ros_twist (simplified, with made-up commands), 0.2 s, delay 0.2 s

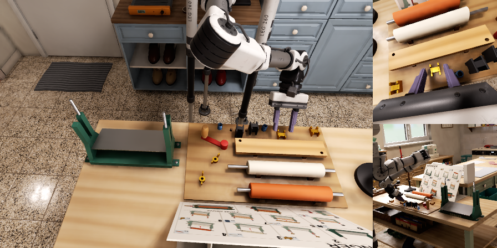R 475 327 47, 60 17 -78, 28 -96 0, 42. Base. Camera 1031 214 707, -55 -25 -80, -38 92 -2

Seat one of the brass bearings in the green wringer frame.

twist: {linear: {x: 0.001, y: 0.001, z: -0.016}, angular: {x: 0.00, y: 0.00, z: 0.00}}
gripper: {position: 0.042}
cmd_vel: {linear: {x: 0.000, y: 0.000}, angular: {z: 0.00}}
